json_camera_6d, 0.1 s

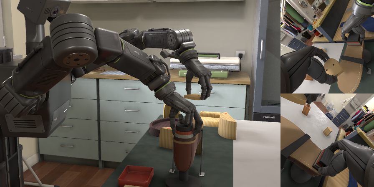R 127 107 992, 1 98 19, 97 3 -25, 47, tips 13 11 105, 20 70 105, 5 70 105, -8 33 53, -17 33 48. L 184 4 1116, 0 98 19, -62 -15 77, 50, tips 13 -6 105, 19 -69 105, 6 -68 105, -8 -36 47, -18 -35 43. Base. Camera 1329, 0 -98 -19
{"right": {"position": [0.127, 0.107, 0.992], "rotation": [0.252, -0.188, 0.949, 0.968, 0.035, -0.250], "gripper": 0.047, "thumb": [0.013, 0.011, 0.105], "index": [0.020, 0.070, 0.105], "middle": [0.005, 0.070, 0.105], "ring": [-0.008, 0.033, 0.053], "little": [-0.017, 0.033, 0.048]}, "left": {"position": [0.184, 0.004, 1.116], "rotation": [-0.786, 0.117, -0.607, -0.618, -0.151, 0.771], "gripper": 0.050, "thumb": [0.013, -0.006, 0.105], "index": [0.019, -0.069, 0.105], "middle": [0.006, -0.068, 0.105], "ring": [-0.008, -0.036, 0.047], "little": [-0.018, -0.035, 0.043]}, "base": [0.000, 0.000, 0.000]}

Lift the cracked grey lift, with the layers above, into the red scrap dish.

{"right": {"position": [0.127, 0.095, 0.989], "rotation": [0.252, -0.189, 0.949, 0.967, 0.034, -0.251], "gripper": 0.032, "thumb": [0.018, 0.056, 0.085], "index": [0.018, 0.044, 0.099], "middle": [0.004, 0.045, 0.097], "ring": [-0.008, 0.033, 0.051], "little": [-0.018, 0.033, 0.046]}, "left": {"position": [0.184, 0.004, 1.116], "rotation": [-0.786, 0.117, -0.607, -0.618, -0.151, 0.771], "gripper": 0.035, "thumb": [0.014, -0.029, 0.102], "index": [0.018, -0.057, 0.103], "middle": [0.006, -0.057, 0.103], "ring": [-0.008, -0.035, 0.048], "little": [-0.018, -0.035, 0.043]}, "base": [0.000, 0.000, 0.000]}
